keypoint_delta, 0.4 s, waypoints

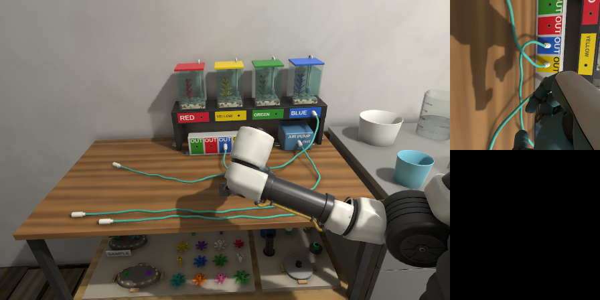R 90 411 622, 58 74 34, -55 4 84, 13, tips 17 27 107, 17 67 108, 6 44 74, -10 40 66, -21 39 60. Base. Camera 466, -2 48 88, 100 4 0

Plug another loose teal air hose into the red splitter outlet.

R525510474509501447533499448t500500500i499500500m500500500r500500500l501500499 B500500500
